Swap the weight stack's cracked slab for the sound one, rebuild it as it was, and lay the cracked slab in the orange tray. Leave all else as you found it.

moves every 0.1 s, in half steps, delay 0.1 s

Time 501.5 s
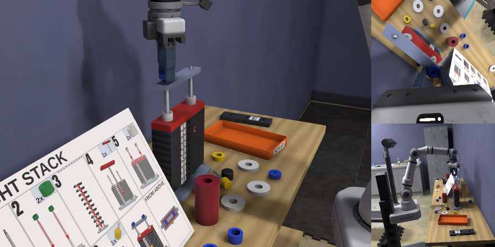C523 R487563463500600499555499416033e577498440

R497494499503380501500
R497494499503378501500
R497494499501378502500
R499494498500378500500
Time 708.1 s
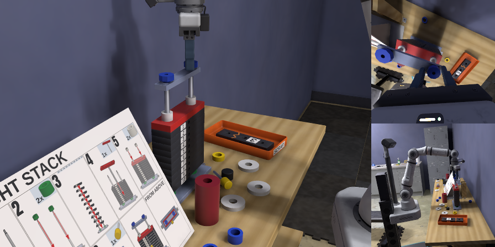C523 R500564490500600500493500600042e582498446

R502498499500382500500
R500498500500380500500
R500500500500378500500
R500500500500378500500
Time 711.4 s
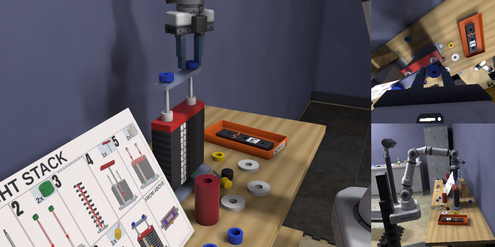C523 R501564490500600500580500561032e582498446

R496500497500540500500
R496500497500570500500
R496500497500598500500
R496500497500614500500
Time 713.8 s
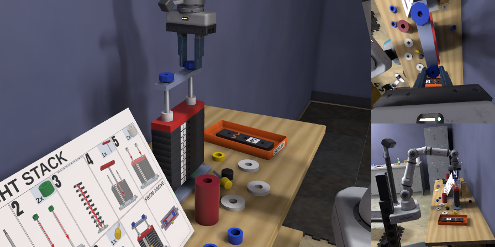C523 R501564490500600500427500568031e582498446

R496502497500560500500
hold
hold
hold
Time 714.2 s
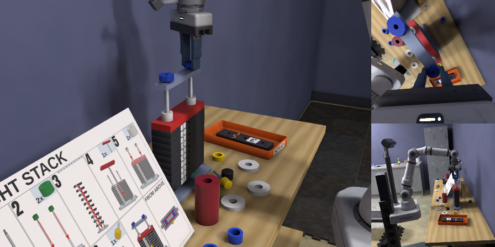C523 R500564490500600500446500584031e582498446

R499500498500500500500
hold
hold
hold
R500500500
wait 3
R500500500500500500519
hold
hold
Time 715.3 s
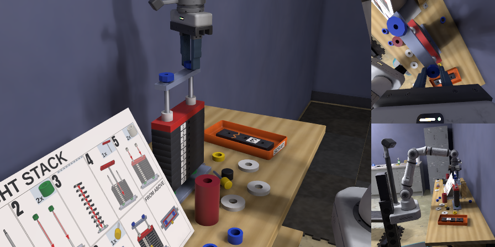C523 R500565490500600500446500584038e582498446

hold
R500494500
R499476498500504500500
R498456496
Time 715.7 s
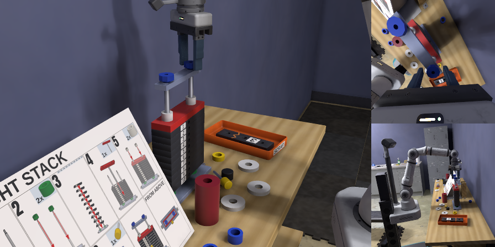C523 R500564490500600500446500584050e582498446

R503436492502498499500
R512436485501488497500
R526460471504478495500
R536492461505470493500
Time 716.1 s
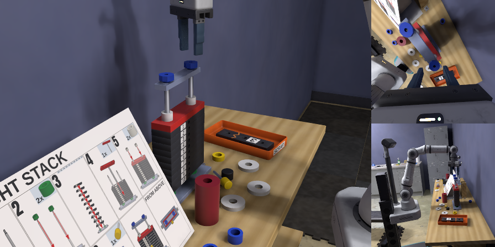C523 R502552488501600501443500582050e585497444

R543516456507464492500
R541528457507462492500
R538538460507462492500
R535546464508462494500
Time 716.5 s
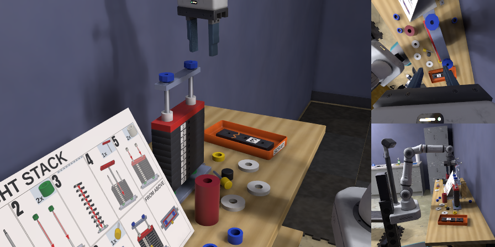C523 R509555480505600506427500568050e591495439

R531554473508462494500
R528560481508462494500
R523566484508462494500
R520570487509464495500
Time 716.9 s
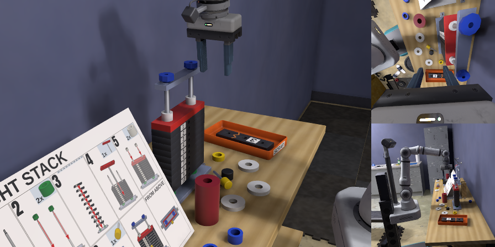C523 R516567474507599514410500543050e599493435

R520570487510462497500
R520572487510462497500
R519572488511462499500
R519572488511462499500
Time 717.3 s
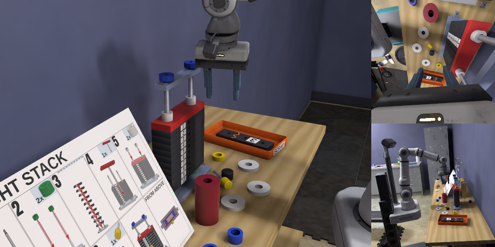C523 R519580472505598521402500522050e601493434

R519570488511462499500
R518570486511462499500
R516572487510464502500
R516574487510462502500
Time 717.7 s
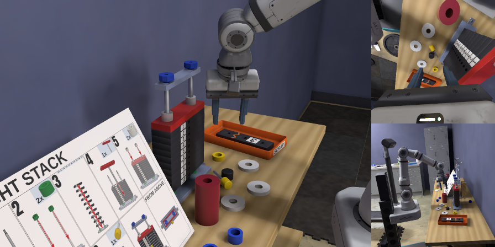C523 R523596469498595530400500492050e603493433

R517576489510462502500
R516578492511464503500
R512588496509466504500
R505592502508470503500
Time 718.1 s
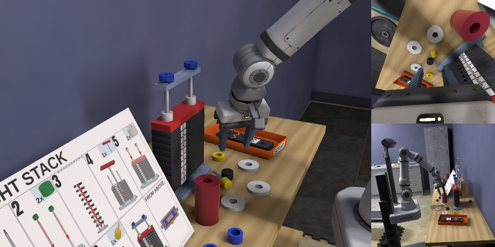C523 R526612468488593536405500468050e598493434

R501578506505480502500
R497554508501490502500
R499526507
hold
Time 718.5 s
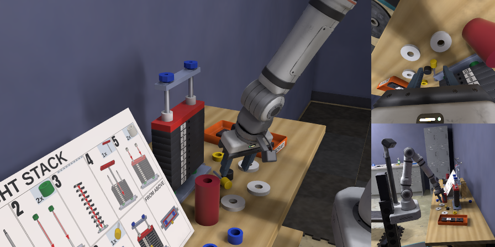C523 R526625469482591537410500456050e589495436

R498500501
hold
hold
R496506506
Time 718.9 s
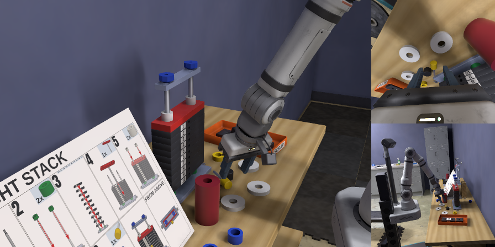C523 R526626469482591536410500456050e587495436

R492518515
R487534522500502500500
R485546523
R488546520
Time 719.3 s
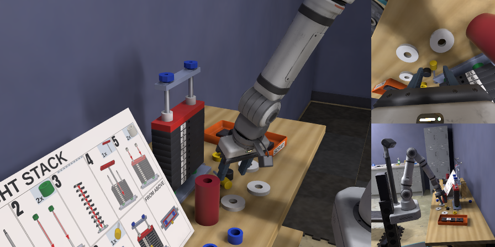C523 R524631472482591537410500457050e579498440

R490538516
R494522510500500500500
hold
hold
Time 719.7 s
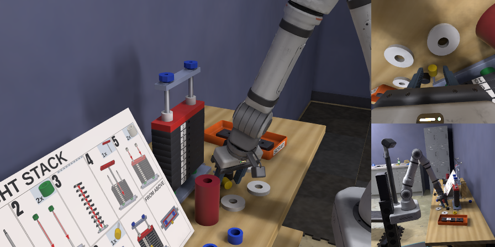C523 R523638475482591537410500457050e572500442

R502500499500500500460
R502500499500500500460
R500500500500500500460
R500500500500500500460
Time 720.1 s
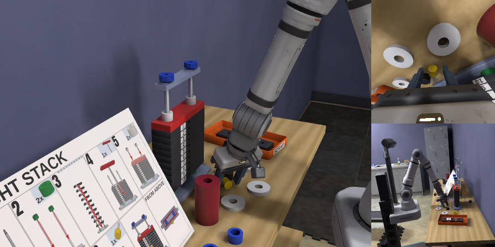C523 R523638475482591537410500457041e572500442

R500500500500500500464
hold
hold
hold
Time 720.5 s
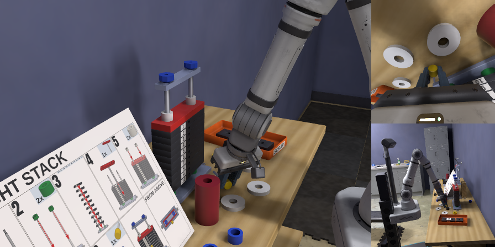C523 R523638475482591537410500457022e572500442

hold
R500486500
R500468500
R499446498500494500500
R498434492500486500500
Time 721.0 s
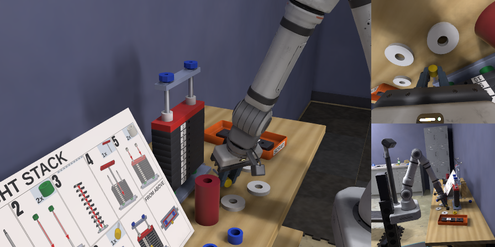C523 R523634475482591537410500457022e578498441

R496440484500474500500
R497458477500466500500
R496476475500460500500
R495486473499460498500
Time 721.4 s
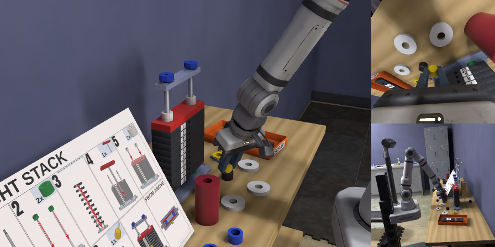C523 R522623472476591532419500441022e590495437

R495490473499460498500
R495490473500460500500
R494486476501460502500
R492482480501462502500
